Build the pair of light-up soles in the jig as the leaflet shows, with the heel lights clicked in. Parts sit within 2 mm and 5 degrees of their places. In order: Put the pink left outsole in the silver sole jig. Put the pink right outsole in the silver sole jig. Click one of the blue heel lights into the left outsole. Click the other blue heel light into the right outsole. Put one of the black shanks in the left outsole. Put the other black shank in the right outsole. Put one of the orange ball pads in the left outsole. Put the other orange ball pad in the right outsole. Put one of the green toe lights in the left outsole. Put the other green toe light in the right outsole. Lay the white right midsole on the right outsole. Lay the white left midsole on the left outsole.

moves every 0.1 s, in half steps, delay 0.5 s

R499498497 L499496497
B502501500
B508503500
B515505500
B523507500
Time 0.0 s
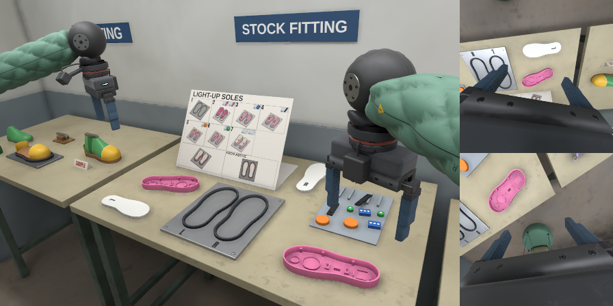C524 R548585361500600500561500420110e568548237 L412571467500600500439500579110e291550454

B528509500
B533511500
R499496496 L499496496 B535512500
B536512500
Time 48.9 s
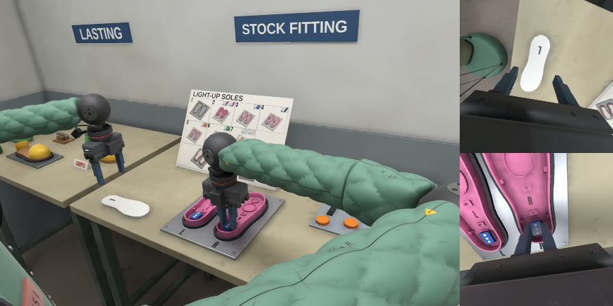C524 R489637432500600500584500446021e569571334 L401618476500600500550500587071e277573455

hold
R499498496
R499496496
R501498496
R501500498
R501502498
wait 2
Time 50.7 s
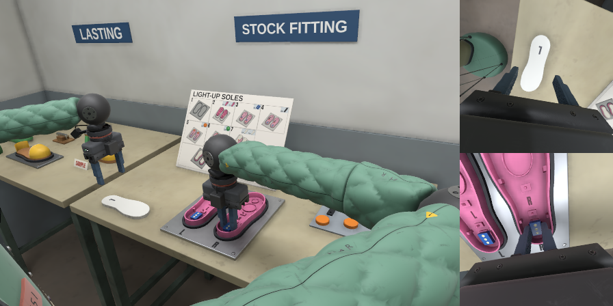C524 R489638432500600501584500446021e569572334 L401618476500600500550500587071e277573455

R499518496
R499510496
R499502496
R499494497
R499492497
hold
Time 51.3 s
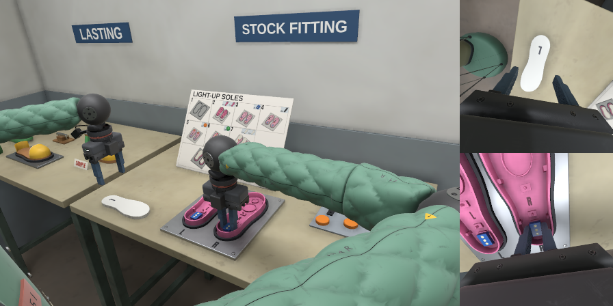C524 R490639432500600500584500446021e569572334 L401618476500600500550500587071e277573455

R499494496
hold
hold
hold
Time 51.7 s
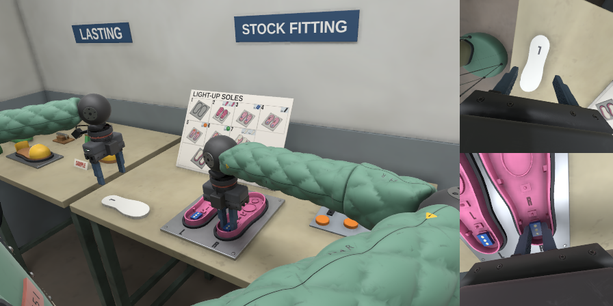C524 R489638432500600500584500446021e569572334 L401618476500600500550500587071e277573455

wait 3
R499500497
R499502497500500500510
R499502497500500500506
hold
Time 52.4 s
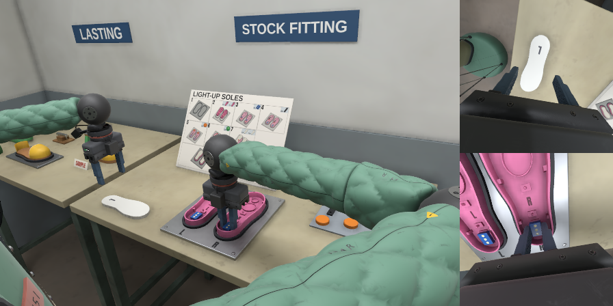C524 R489638432500600500584500446021e569572334 L401618476500600500550500587071e277573455

R501498498
hold
hold
hold
R501470498
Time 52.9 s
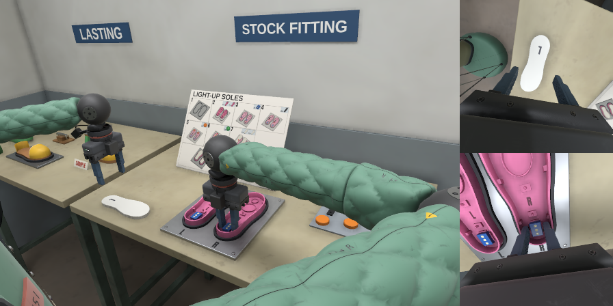C524 R489639432500600500584500446027e569572334 L401618476500600500550500587071e277573455

R505442497
R530426505
R559434512
R596456521500502500500
R622482525
R633496529
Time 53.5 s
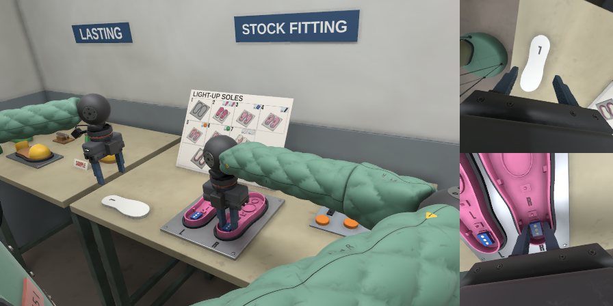C524 R490637432500600500584500446027e569571334 L401618476500600500550500587071e277573455

R637498532e511494476
R633498531e506498487
R631498530501502498500e504502493
R633504531e501508498 Le506496506
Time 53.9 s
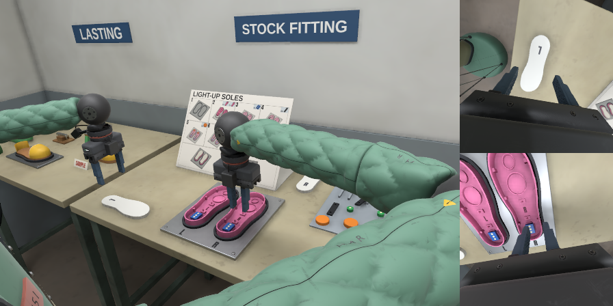C524 R501624434500600500584500445027e572564330 L401618476500600500550500587071e277573455

R629512529
R609524525
R588542519
R557538513
